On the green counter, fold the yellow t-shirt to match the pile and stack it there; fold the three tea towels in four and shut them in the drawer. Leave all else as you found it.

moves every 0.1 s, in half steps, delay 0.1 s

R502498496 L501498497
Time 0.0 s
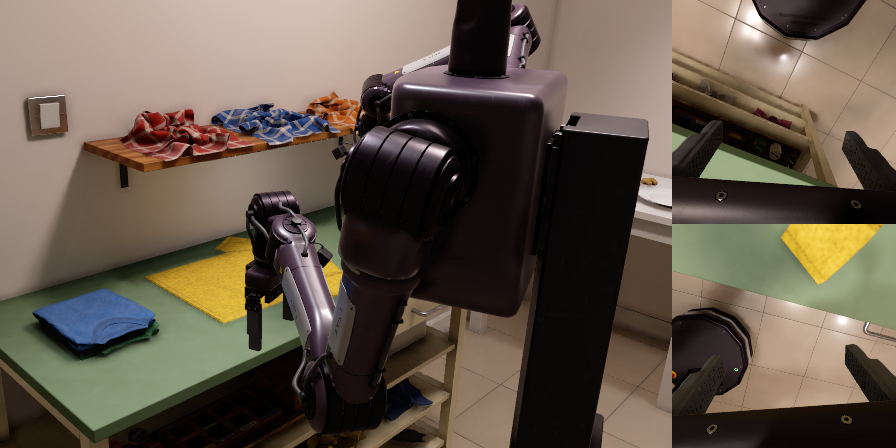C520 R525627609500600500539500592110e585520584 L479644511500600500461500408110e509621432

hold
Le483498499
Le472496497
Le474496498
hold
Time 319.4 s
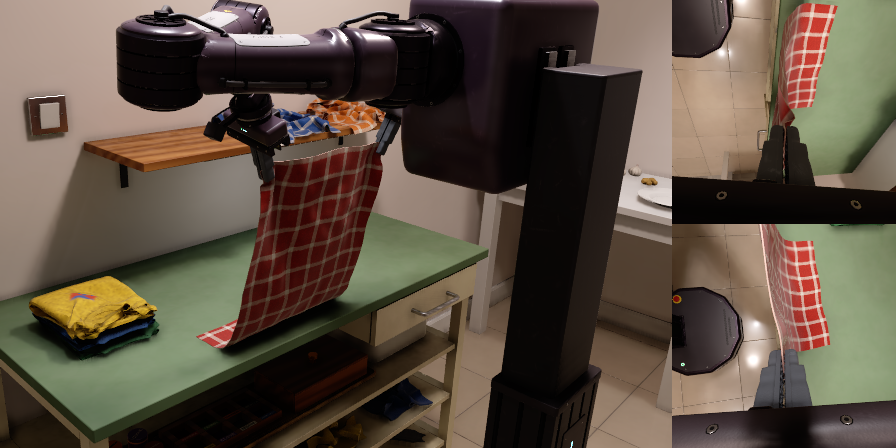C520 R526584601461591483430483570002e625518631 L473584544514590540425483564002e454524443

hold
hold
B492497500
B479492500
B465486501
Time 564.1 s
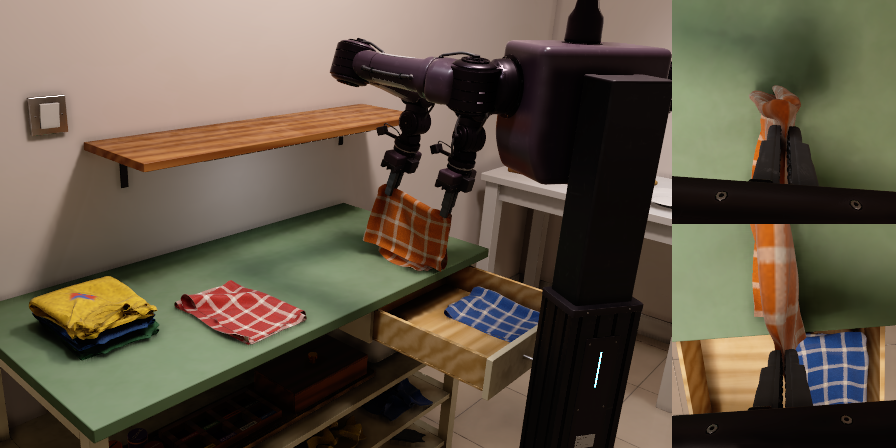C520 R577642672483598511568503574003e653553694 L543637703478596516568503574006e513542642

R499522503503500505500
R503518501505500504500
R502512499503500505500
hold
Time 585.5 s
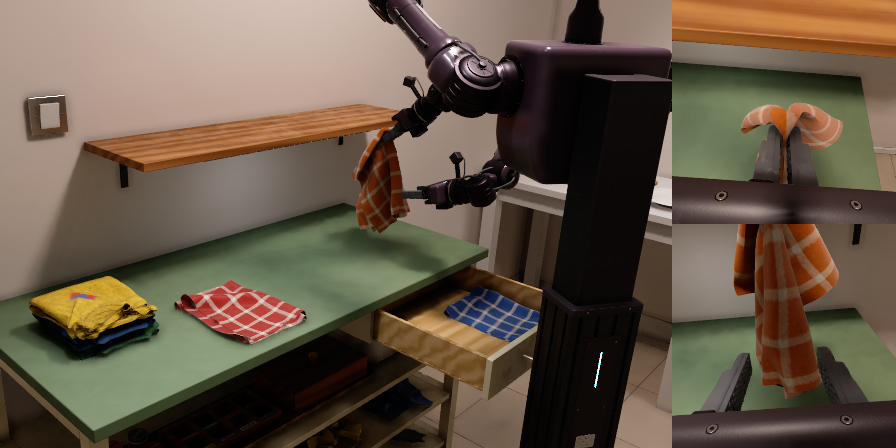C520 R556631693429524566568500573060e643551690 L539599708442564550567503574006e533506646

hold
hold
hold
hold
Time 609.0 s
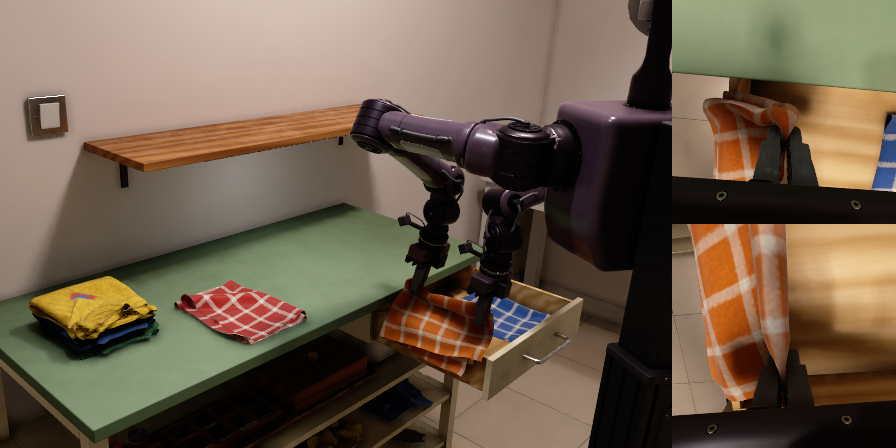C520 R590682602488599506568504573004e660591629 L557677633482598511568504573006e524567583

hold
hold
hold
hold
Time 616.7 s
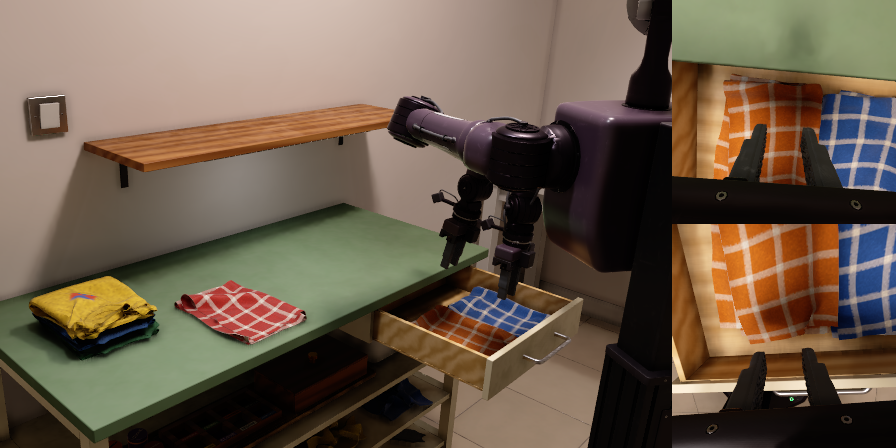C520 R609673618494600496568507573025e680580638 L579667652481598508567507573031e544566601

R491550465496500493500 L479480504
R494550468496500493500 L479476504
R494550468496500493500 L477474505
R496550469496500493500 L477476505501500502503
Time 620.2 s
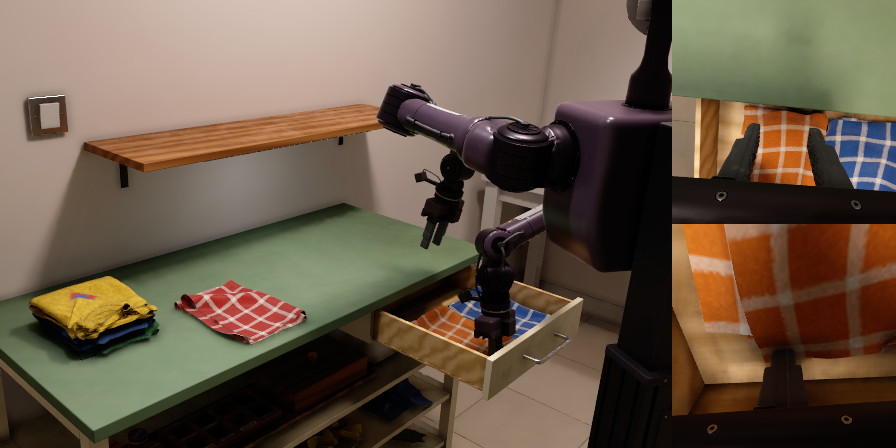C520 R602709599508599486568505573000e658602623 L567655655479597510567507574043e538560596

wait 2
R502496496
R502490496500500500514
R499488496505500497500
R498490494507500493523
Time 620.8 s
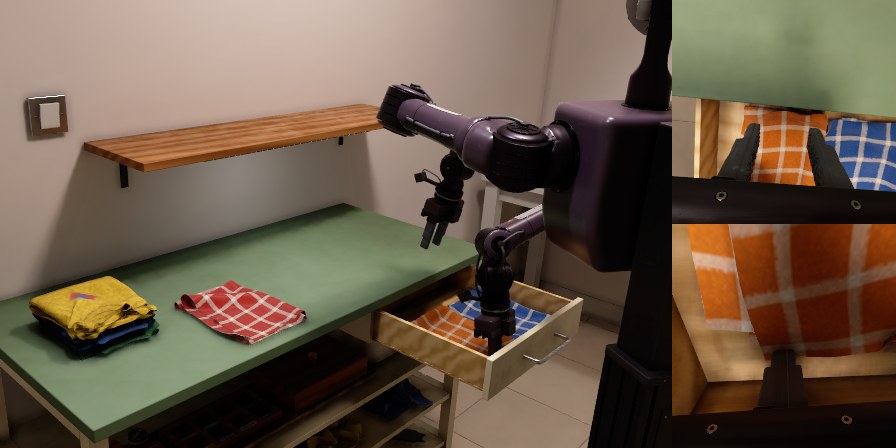C520 R602708599508599486568505573000e658602623 L567655655479597510567507574043e538560596

R499494491507498493500
R499498491506498494526
R498500494505500497500
R499502496505500497500
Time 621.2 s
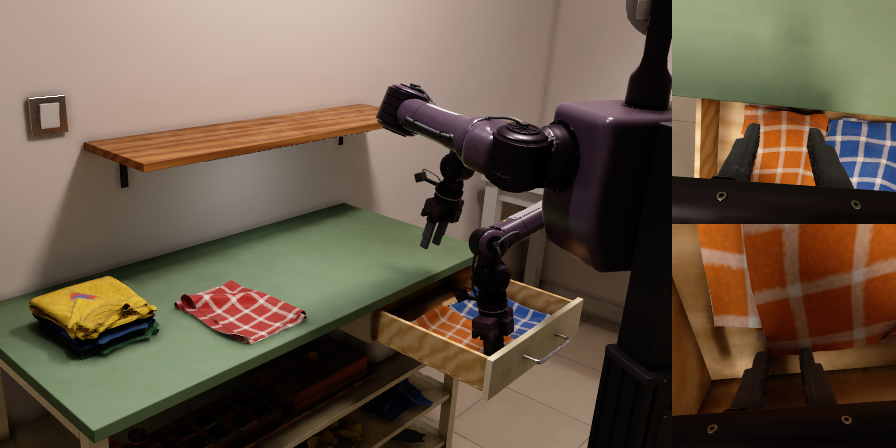C520 R601707598513599491567498574032e654602621 L567655655479597510567507574043e538560596

R501504497
R501506497502500499500
R502508499
R502506499500500500494
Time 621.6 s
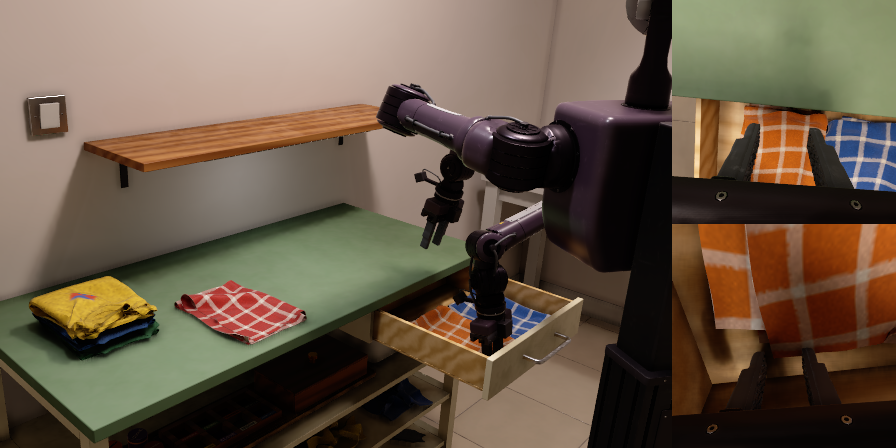C520 R601708597515599493567495574032e652602619 L567655655479597510567507574043e538560596

R504502499
R506500501500500500489
R508500504
R508498504500500500492
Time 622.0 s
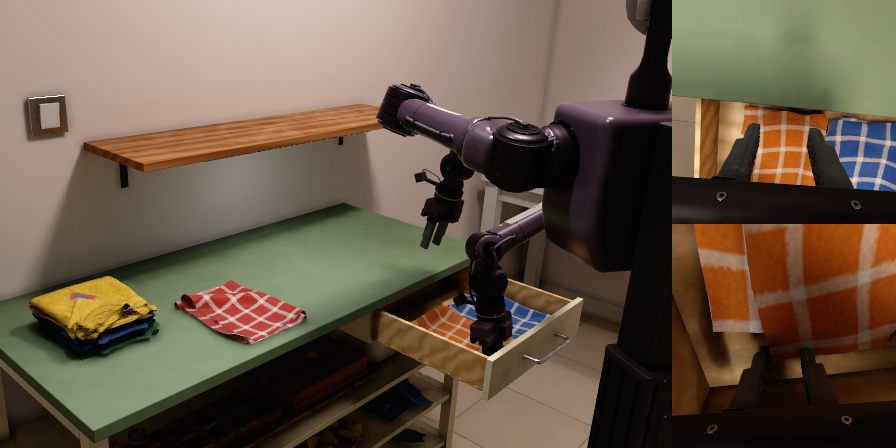C520 R601709597515599493568495574023e652603618 L567655655479597510567507574043e538560596

R505498504
R505500504500500500493
R508500504500500500493
R509500506500500500495
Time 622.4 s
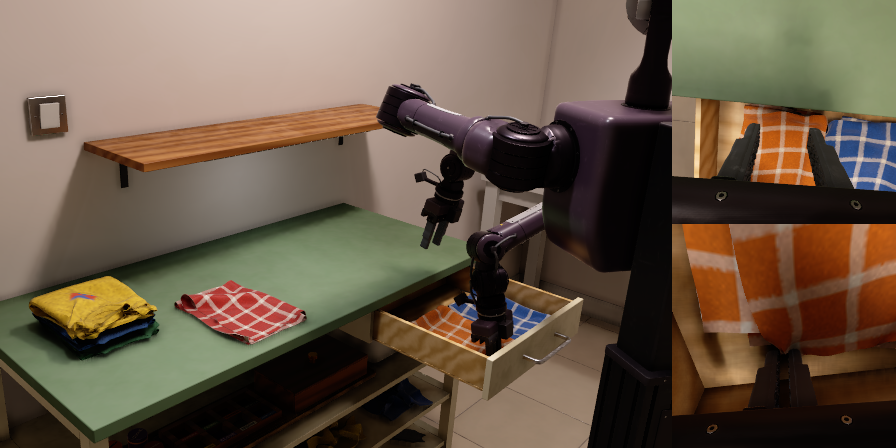C520 R602709599515599493567495574005e652603619 L567655655479597510567507574043e538560596

hold
R504498499
hold
hold
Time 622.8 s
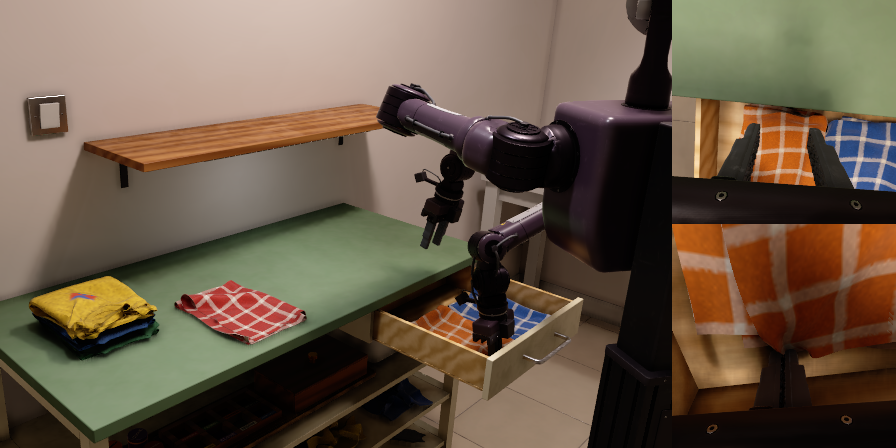C520 R603709600515599493567495574002e653602620 L567655655479597510567507574043e538560596

hold
R500490500
R499478503501500502500
R499472506502500503500
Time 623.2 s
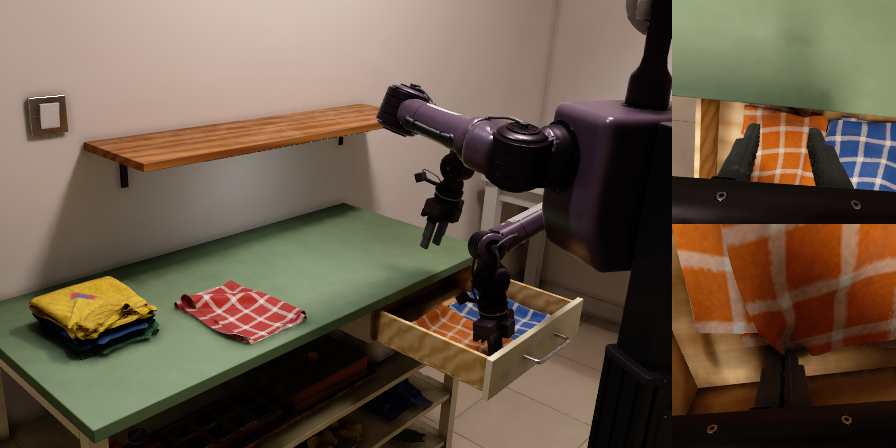C520 R603708600515599493567495574002e653602620 L567655655479597510567507574043e538560596

R498472508503500505500
R497472507503500505500
R496470505505500504500
R493466504505500504500
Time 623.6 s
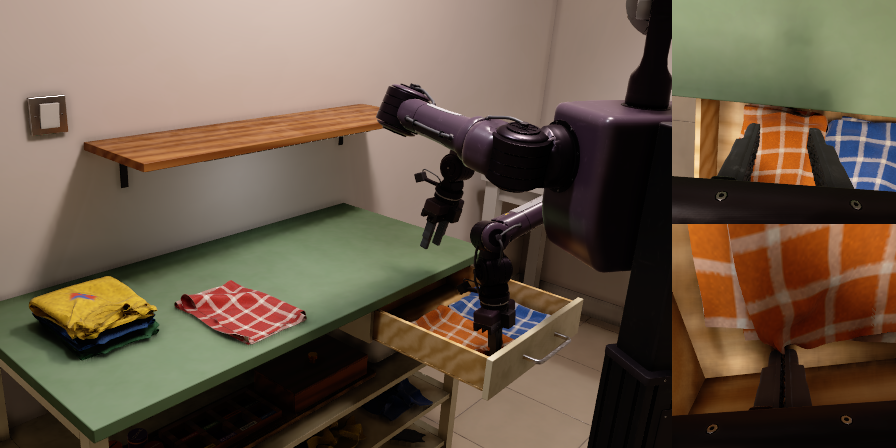C520 R602702601512599495568495574002e656599623 L567655655479597510567507574043e538560596

R489464502504500507500
R487468502506500506500
R489476498505500504500
R493486497
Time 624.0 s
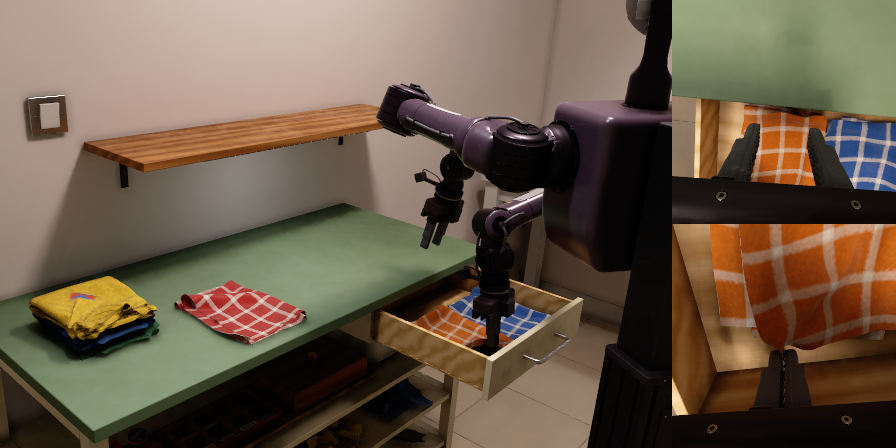C520 R600695602509600499568495573002e656596625 L567655655479597510567507574043e538560596

hold
hold
hold
R497504492497500502500
R493508486495500503500
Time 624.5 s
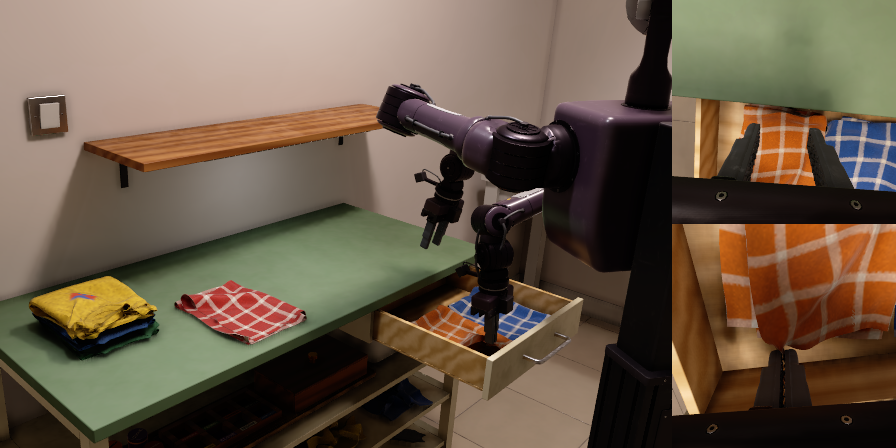C520 R599694602508600500568494573002e656595625 L567655655479597510567507574043e538560596

R488510482493500504500
R486514478493500504500
R488518479494500502500
R493522483494500502500
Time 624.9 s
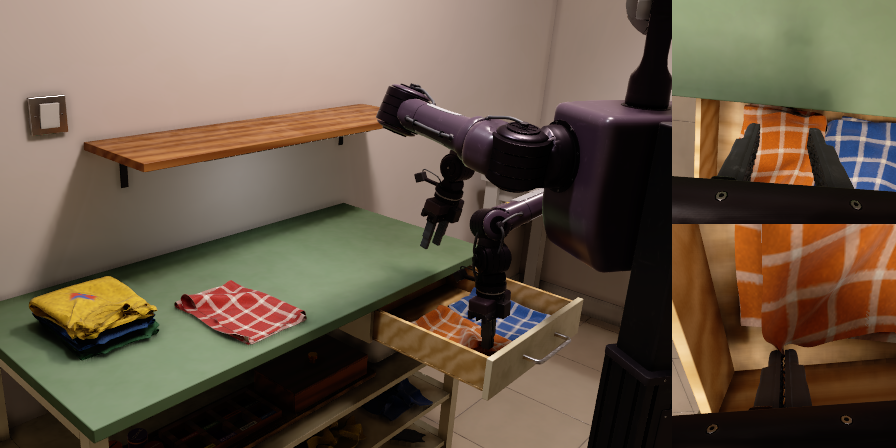C520 R596696598505600496568500573002e655597624 L567655655479597510567507574043e538560596

R496524486494500502500
R497526488494500502500
R498526489
R499526491
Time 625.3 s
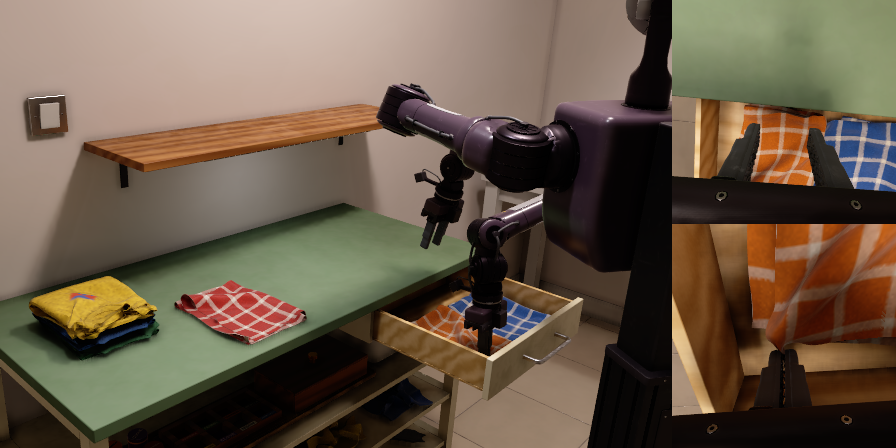C520 R594702596505599491568503573002e654601621 L567655655479597510567507574043e538560596

R498522494500500500500
R501516494
hold
hold
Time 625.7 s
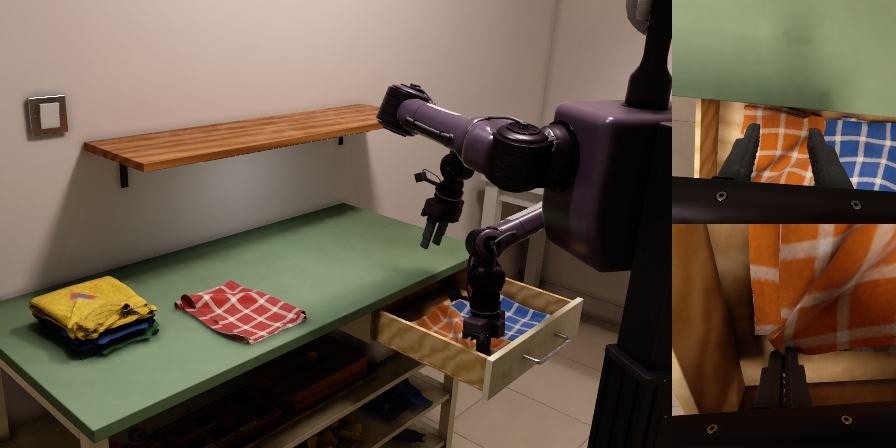C520 R594707594505599490568504573002e653604619 L567655655479597510567507574043e538560596

R502500499
R502500499
hold
hold
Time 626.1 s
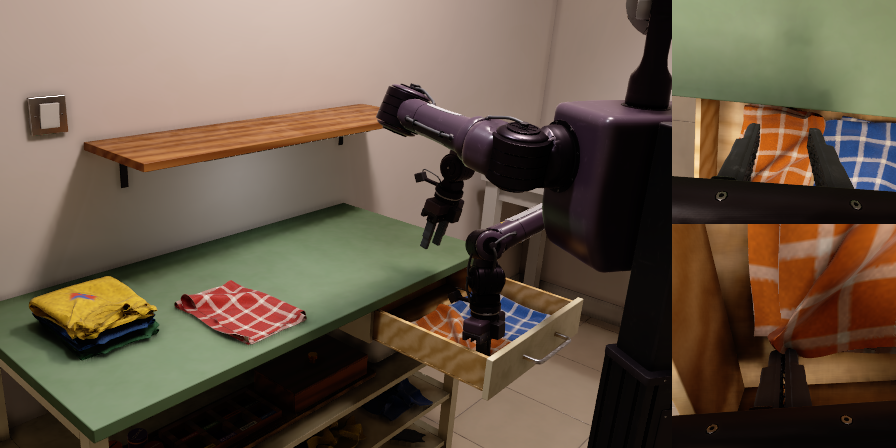C520 R594707594505599491568504573002e653604619 L567655655479597510567507574043e538560596

R505496497499500498500e494494502
R509494492498500497500
R511496491496500498500
R511500491496500498500
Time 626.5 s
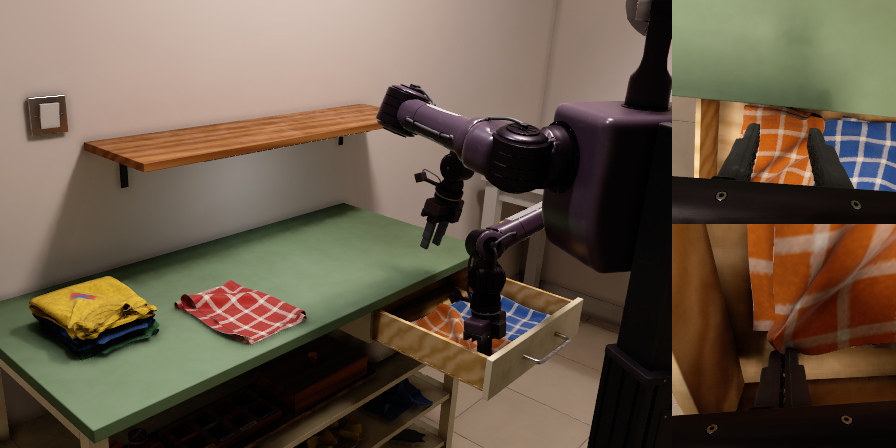C520 R595707593507599489568503573002e652603619 L567655655479597510567507574043e538560596

R511502491497500495500
R507500493498500497510
R505500497499500498506
R502500496
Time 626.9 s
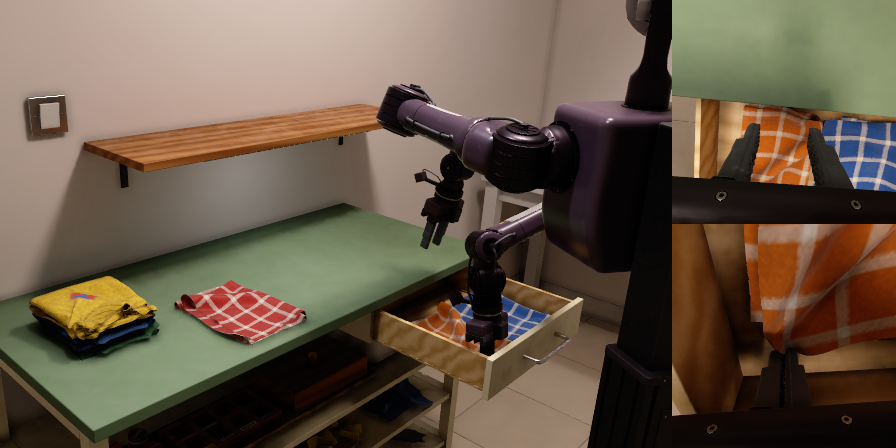C520 R596707592509599487568503573002e652604619 L567655655479597510567507574043e538560596

hold
R502498499
hold
hold
hold
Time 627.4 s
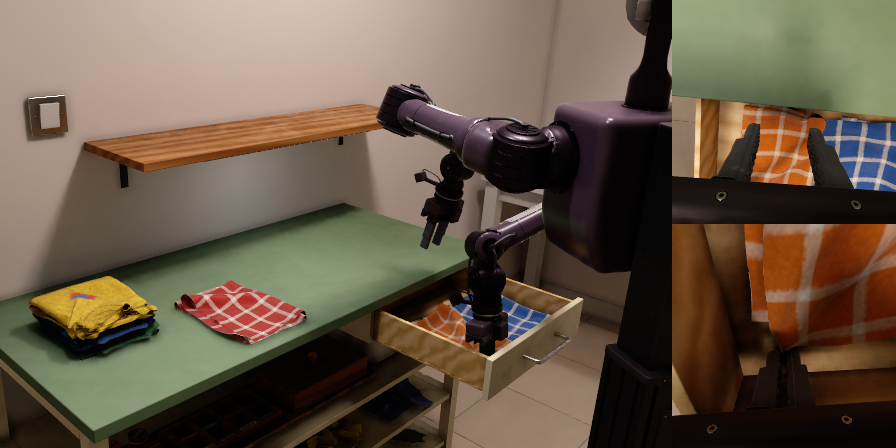C520 R596707591509599487568503573005e652604618 L567655655479597510567507574043e538560596

R501498497500500500508
R499496496500500500515
R499496496
R498492497500500500517
R498482497
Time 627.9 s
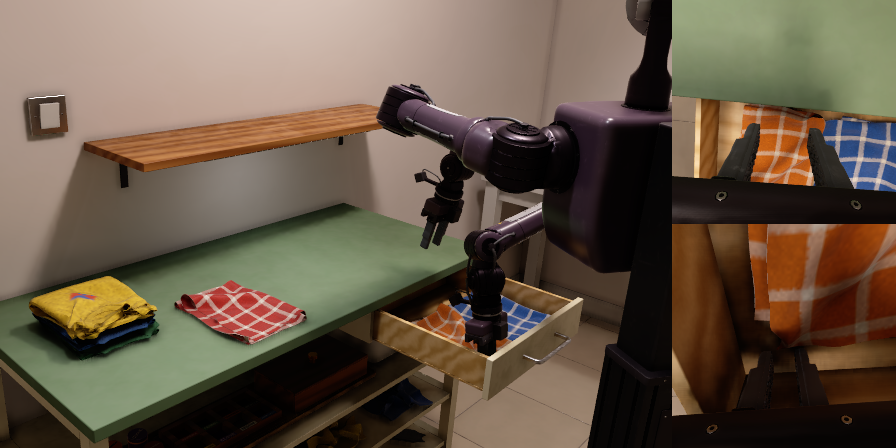C520 R596707591510599487568503573023e652604618 L567655655479597510567507574043e538560596

R498468497501500502503
R499448506503500505500
R499432513507500510503
R500422522508500512500e528458539
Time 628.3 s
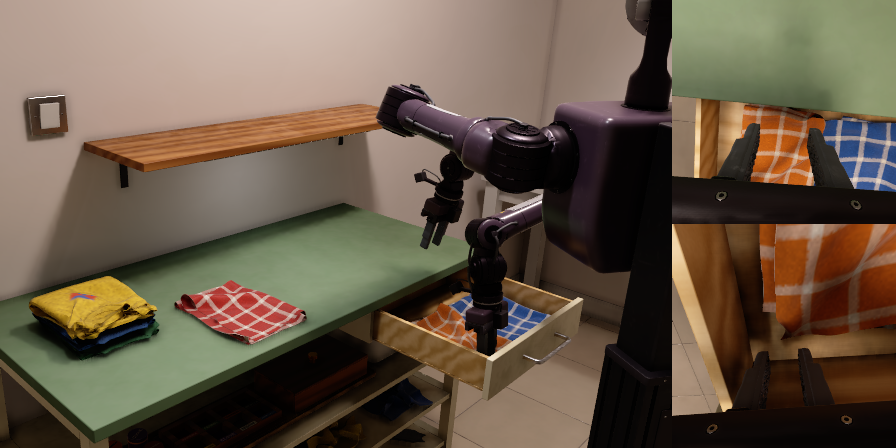C520 R595698592507599489568504573029e653601621 L567655655479597510567507574043e538560596

R500418529508500512504e530452538 Le504494502
R505422540507502510500e533454536
R509428549505502508504e535450535
R512434559505500508500e541448533
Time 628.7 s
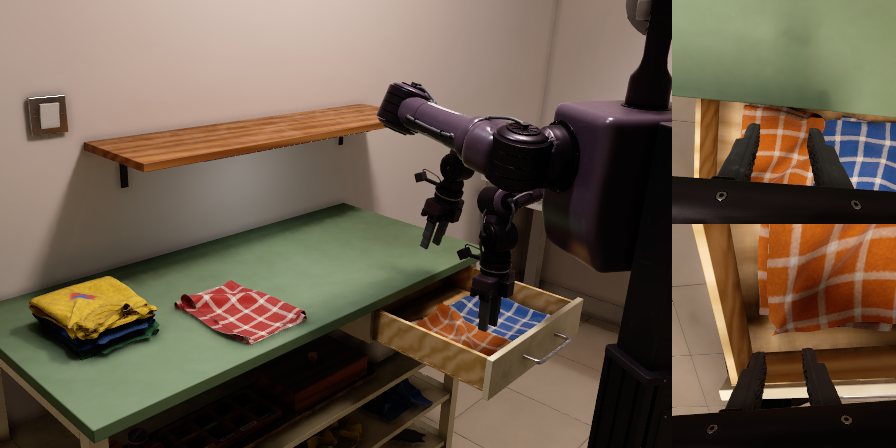C520 R595681599498600494568505573037e660591629 L567655655479597510567507574043e539559597

R515438562505500508504
R512452552505500508500
R511468536505500508500
R507484517
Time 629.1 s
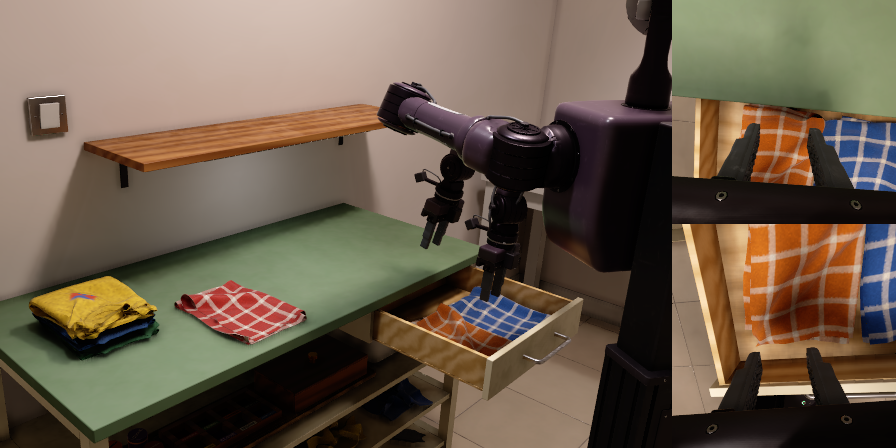C520 R597669612491600499568507573040e669582635 L567655655479597510567507574043e539559596

R503496505
hold
hold
hold
hold
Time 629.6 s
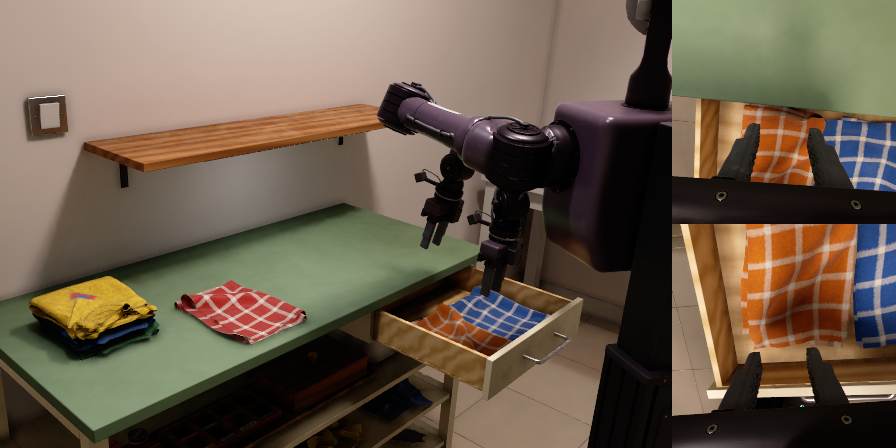C520 R598668613490600499568507573040e672581636 L567655655479597510567507574043e538559596

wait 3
R503496498 L502494499
R503484498e500482500 L502482499e502486503
R502466499e498464501 L503466498e502470503
R501454497e498456501 L503454498e503460501
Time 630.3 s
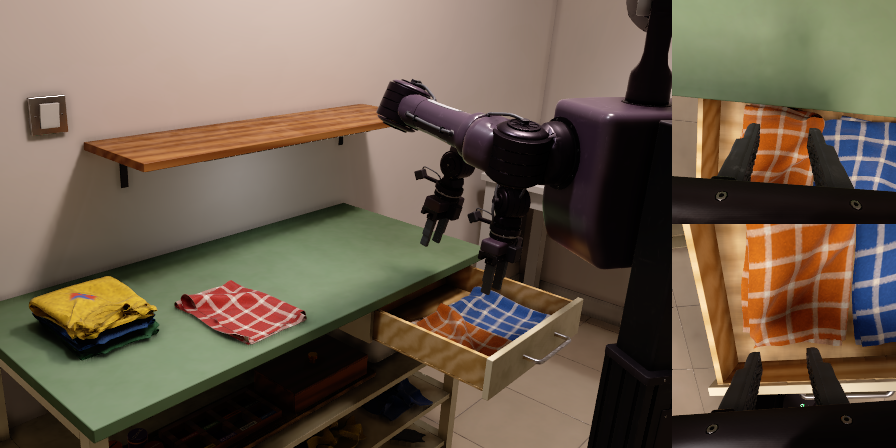C520 R598665613490600499568507573040e672579636 L567653655479597510567507574043e538558596

R502452496e500462500 L502452496e503462501
R502454499e500462500 L502452499e501462502
R503458501e500460500 L502458499e502462503
R502458499e500458500 L502458499e504460502
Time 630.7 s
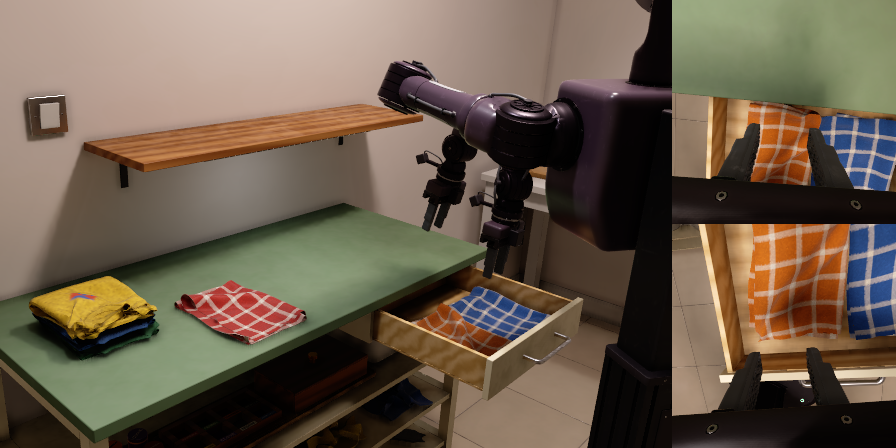C520 R598655613490600499568507573040e672570636 L567642655479597510567507574043e538548596

R502460499e500462500 L503460498e504462502
R503466498e500466500 L503464498e504466502
R503476498e499472498 L502476499e503474505
Le503490505
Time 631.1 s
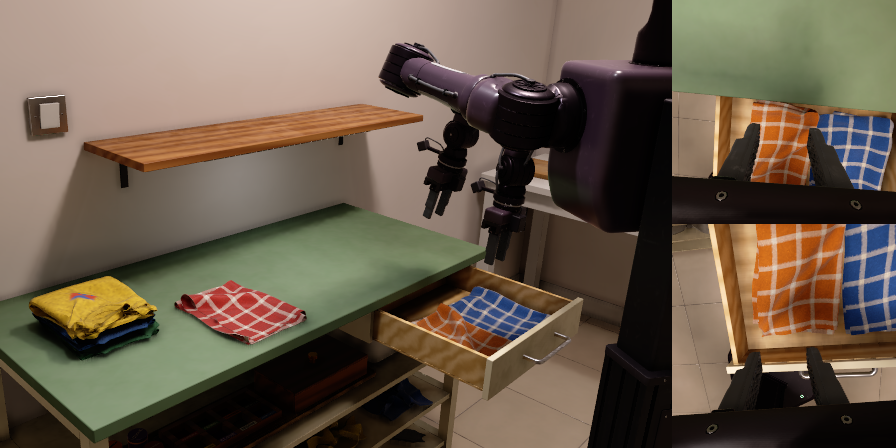C520 R598647613490600499568507573040e671561637 L567635655479597510567507574043e538540596

hold
L502500496
hold
hold
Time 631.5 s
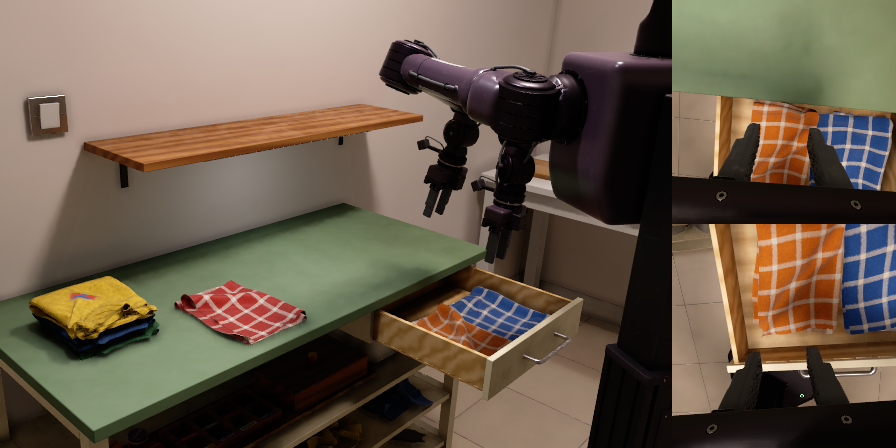C520 R598647613490600499568507573040e671559636 L567634655479597510567507574043e538538596

B500501500
B500506499
B500513499
B499521499
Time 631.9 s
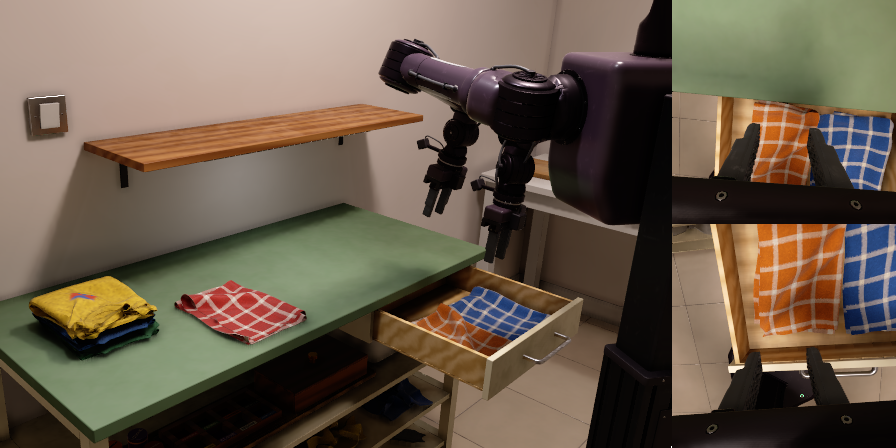C520 R597647613490599499568507573040e671559636 L566634655479597510567508573043e537538596

B499528498
L495498496502500499500 B499535498
B499541498
B499546497
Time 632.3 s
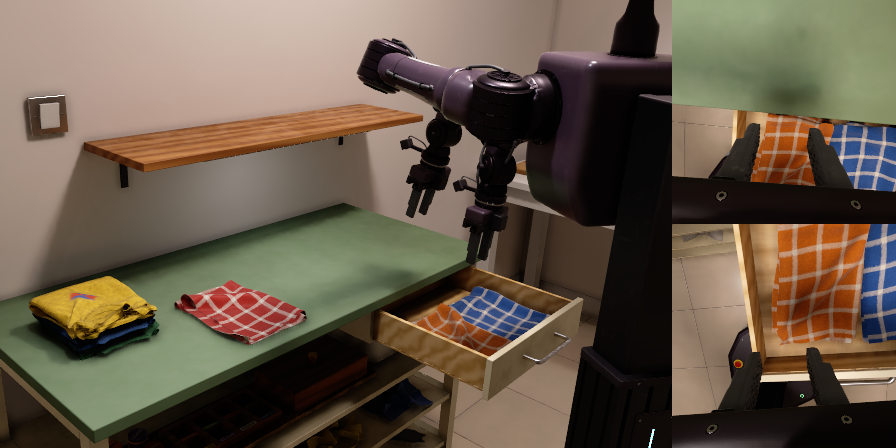C520 R584647609490599499568507573040e660559633 L554634652479597510568507573043e526538593

B500551496
B499555496
B499558496
B499560496
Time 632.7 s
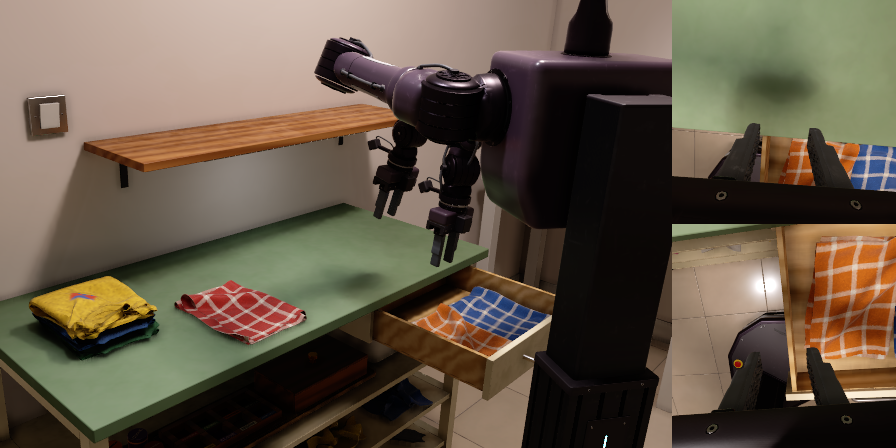C520 R563647604490599499569507572040e640559626 L533634647479597510569507572043e506538589

B499560496
B499560496
B499560496
B499559496
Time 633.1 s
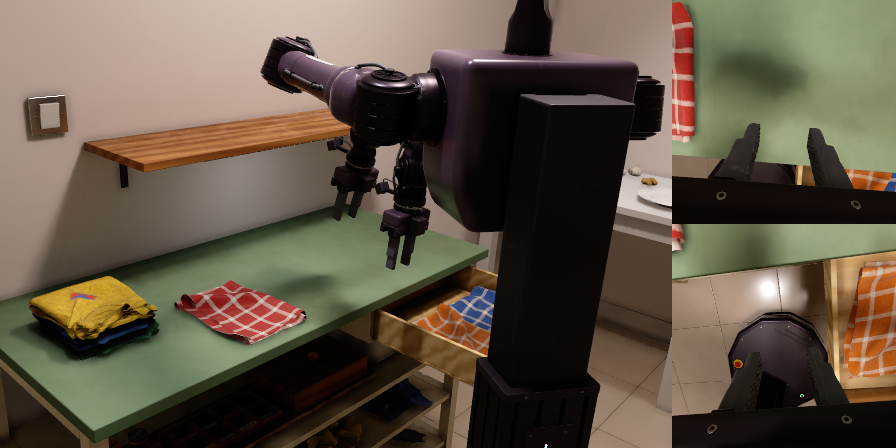C520 R538647598490600500570507571040e615559619 L508634641479597511570507571043e481538583

B499555497
B499551497
B499547497
B499542497
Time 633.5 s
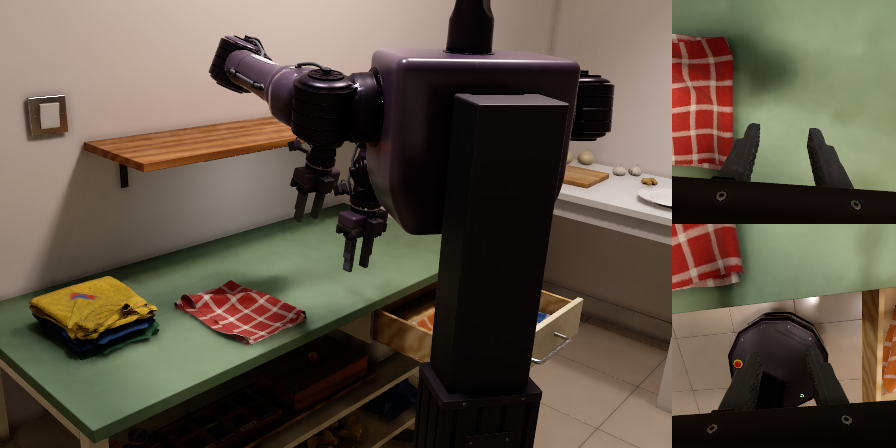C520 R515647592490600500571507570040e592559613 L486634636480597511570507571043e457538578

B499535498
L503498498 B499528498
B500522498
B500515499
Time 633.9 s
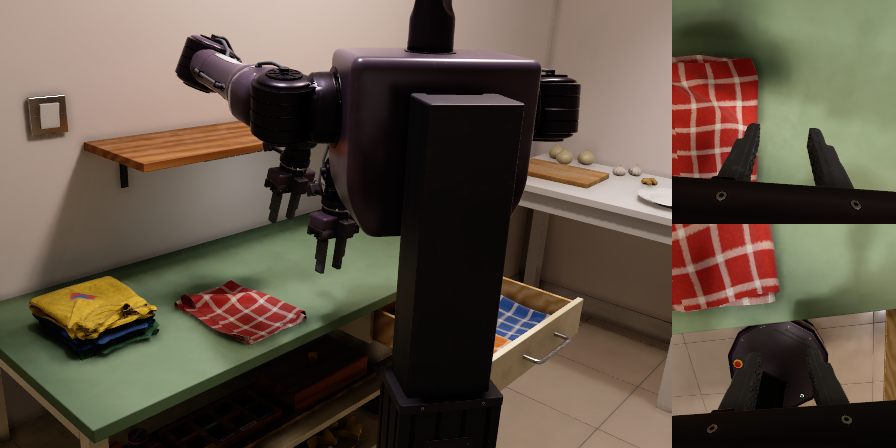C520 R501647589490600500571507570040e578559609 L472634633480597511571507570043e442538575

hold
hold
hold
hold
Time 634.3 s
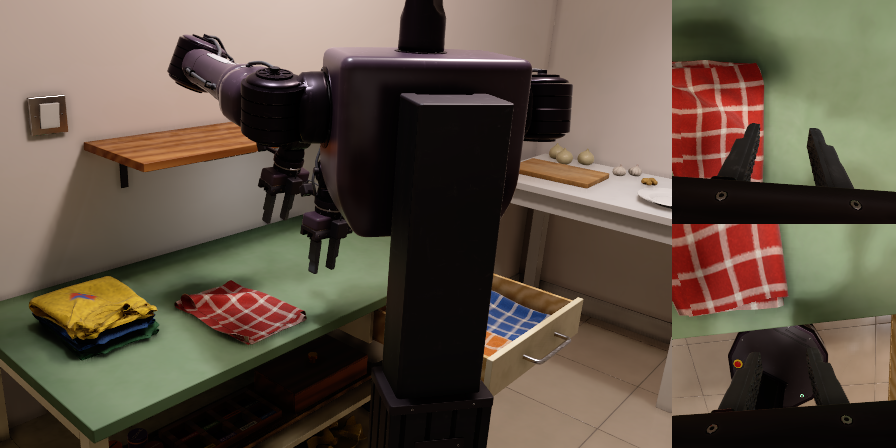C520 R499647589490600500571507570040e574559608 L470634632480597511571507570043e439538575

hold
hold
hold
hold
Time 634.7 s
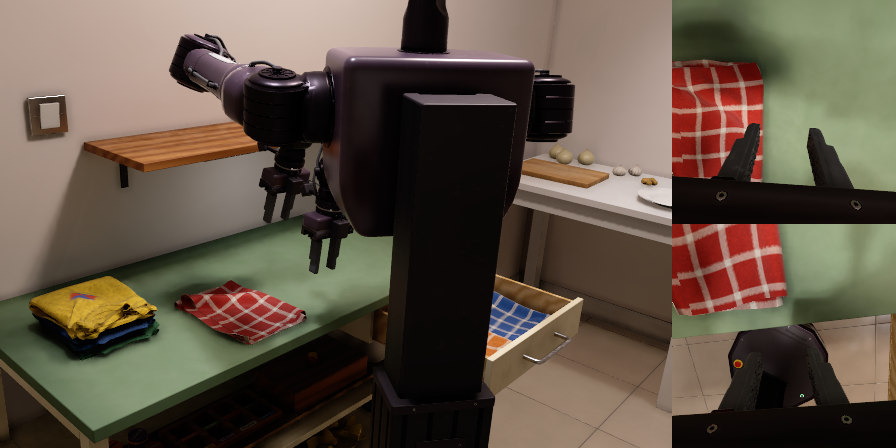C520 R499647589490600500571507570040e574559608 L470634632480597511571507570043e439538575

hold
R496506505501498502504 L493510497500498500503
R487516509501496502508 L480526494500496500506
R477528515 L464546493500496500500
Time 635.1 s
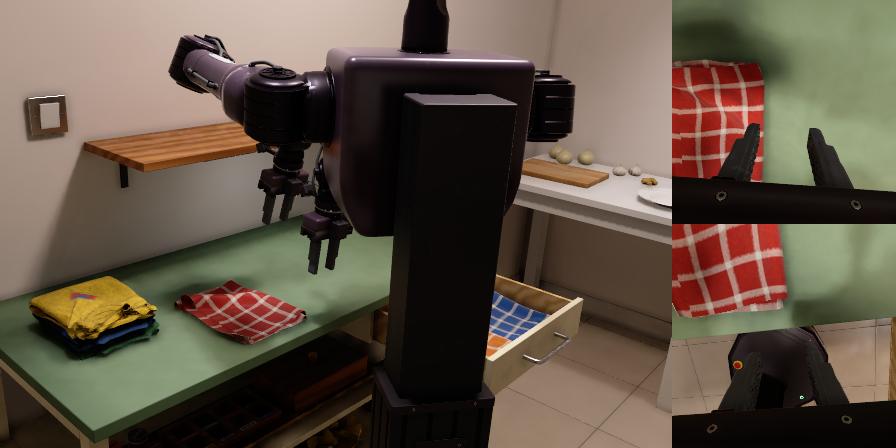C520 R498648589490599500570507571040e573559608 L469636632480597511570507571043e438539574

R468536521501496502506 L455560494499496498509
R466540525503496501500 L451568491499496498500
R469542523503496501500 L454568492500496500500
R474540519 L457564493
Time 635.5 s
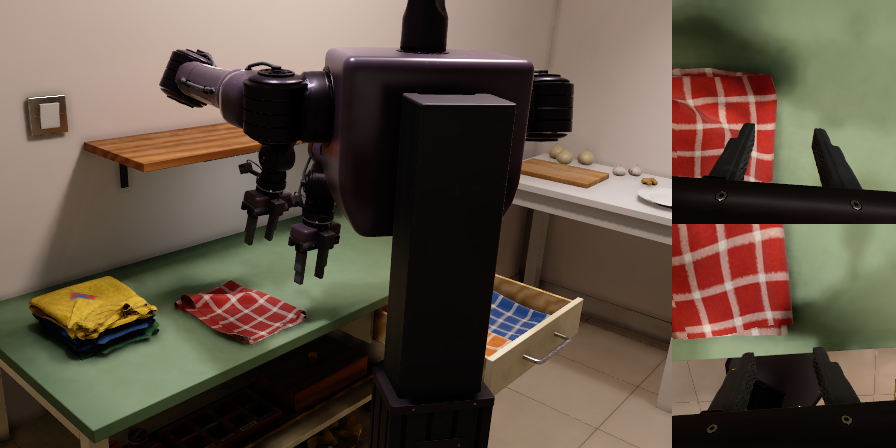C520 R491656594490599501568507573052e568563606 L459650631480598509568507573052e435545572

R479540519501498502503 L463562495500500500503
R482540517 L469560496
R486540512 L477558498
R492540505 L487552499e514530507
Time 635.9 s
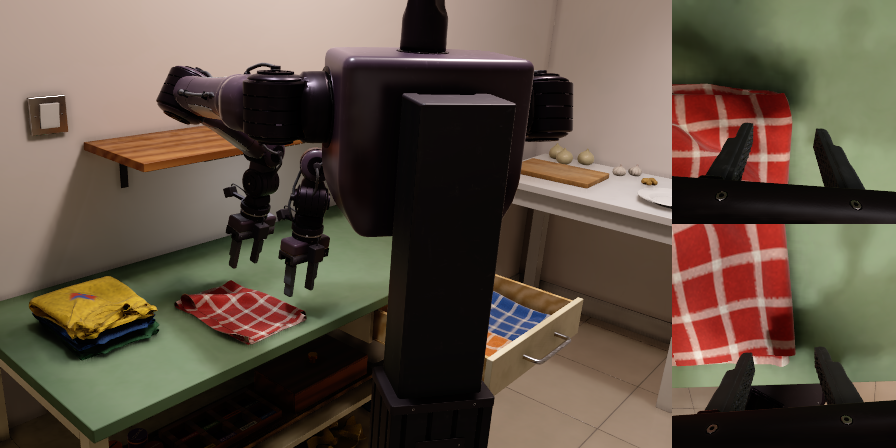C520 R486666599489599501567507574055e562567602 L450664630480598509568507573055e433553571

R497540502e484516487 L496546501e519526511
R501536502 L501538502
R501530502 L502530499
R502526499 L502526496
